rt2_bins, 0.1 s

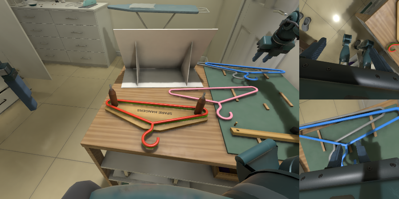R 451 -774 124, 36 -28 -89, -60 -80 1, 34. L 380 165 239, 0 0 -100, 0 -100 0, 110. Base. Head -24 43. Camera 105 -34 432, 67 -30 -68, -41 -91 0

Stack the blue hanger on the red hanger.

0 128 128 128 128 128 128 175 128 128 128 128 128 128 0 128 128 128 128 128
